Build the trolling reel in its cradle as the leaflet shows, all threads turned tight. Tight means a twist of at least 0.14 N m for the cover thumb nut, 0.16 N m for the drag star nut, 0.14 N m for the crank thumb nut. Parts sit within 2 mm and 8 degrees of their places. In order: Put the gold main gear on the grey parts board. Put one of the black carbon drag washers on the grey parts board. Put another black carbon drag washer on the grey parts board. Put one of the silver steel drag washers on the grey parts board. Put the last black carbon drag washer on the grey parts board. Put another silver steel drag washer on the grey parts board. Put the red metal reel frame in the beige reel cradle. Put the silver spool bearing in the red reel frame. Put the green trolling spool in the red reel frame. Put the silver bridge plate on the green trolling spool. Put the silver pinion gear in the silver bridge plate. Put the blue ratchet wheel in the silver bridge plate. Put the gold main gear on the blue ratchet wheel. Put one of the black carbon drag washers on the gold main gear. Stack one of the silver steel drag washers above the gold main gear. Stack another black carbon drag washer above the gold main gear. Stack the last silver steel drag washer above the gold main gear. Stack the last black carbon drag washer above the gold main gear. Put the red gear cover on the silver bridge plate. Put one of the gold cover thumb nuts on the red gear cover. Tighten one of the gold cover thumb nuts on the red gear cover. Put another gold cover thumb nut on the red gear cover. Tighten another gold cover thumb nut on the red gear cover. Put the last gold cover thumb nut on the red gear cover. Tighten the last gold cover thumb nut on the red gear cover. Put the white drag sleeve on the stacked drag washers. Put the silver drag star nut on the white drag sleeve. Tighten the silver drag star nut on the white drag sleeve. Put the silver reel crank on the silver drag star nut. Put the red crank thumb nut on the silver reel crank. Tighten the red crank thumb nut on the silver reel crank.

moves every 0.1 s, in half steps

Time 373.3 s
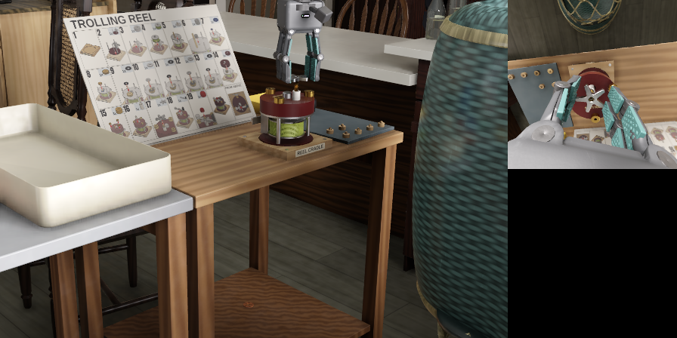C519 R523570627500600500406500467050e630497681

R498512499
R498512499
R500512500
R501510498
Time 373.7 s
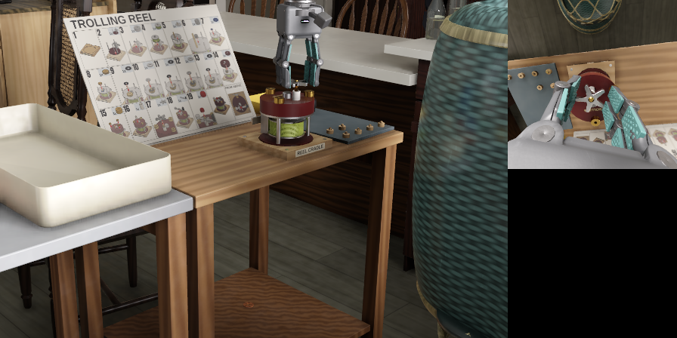C519 R523573627500600500406500467050e629498681

R501510498
R498510499
R498512499
R500512500
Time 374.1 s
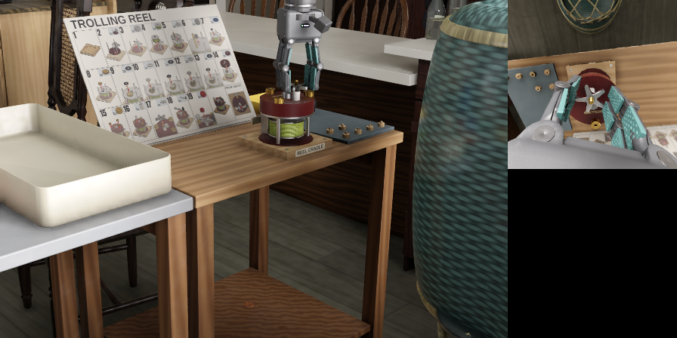C519 R523574627500600500406500466050e629499681

R500512500
R500500500
hold
hold
